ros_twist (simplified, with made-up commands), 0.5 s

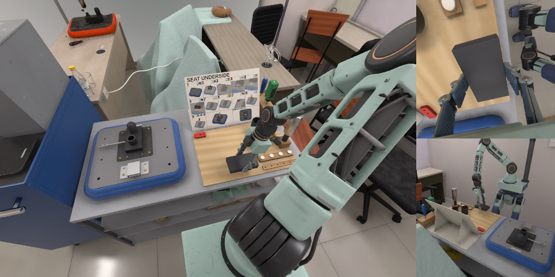R 365 -135 83, 1 24 -97, -100 0 0, 73. Base. Camera -6 117 775, 61 -14 -78, -23 -97 0

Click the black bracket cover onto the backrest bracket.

twist: {linear: {x: 0.036, y: 0.228, z: 0.033}, angular: {x: 0.00, y: 0.00, z: 0.00}}
gripper: {position: 0.064}
cmd_vel: {linear: {x: 0.000, y: 0.000}, angular: {z: 0.000}}
